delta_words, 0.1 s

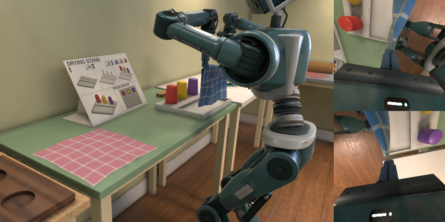R 328 185 1480, 1 100 0, -84 1 54, 3. L 181 182 1261, 0 100 2, 84 1 -55, 2. Base. Camera 436, 1 31 95, 100 -3 0

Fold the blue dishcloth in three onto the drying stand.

R open 2 L close 1 B500500500
